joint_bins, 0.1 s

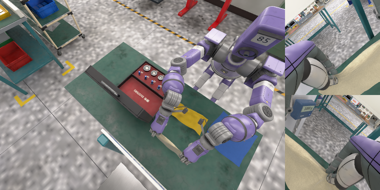R joints 129 13 -64 45 57 -69 20, 779 -93 158, 13 2 -99, 98 16 13, 0, tips 14 41 123, 21 52 126, 4 57 124, -13 50 122. L joints 133 13 -74 45 66 -65 22, 778 77 160, 14 -3 -99, -97 18 -14, 0, tips 15 -47 123, 21 -61 124, 4 -59 124, -13 -57 121. Torso joints 266. Base. Camera 948 -50 919, -33 -30 -89, -66 75 -1

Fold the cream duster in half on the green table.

128 128 128 128 128 128 128 0 128 128 128 128 128 128 128 128 128 128 128 128 128 128 128 128 128 128 128 1 128 128 128 128 128 128 128 128 128 128 128 128 128 128 128 128
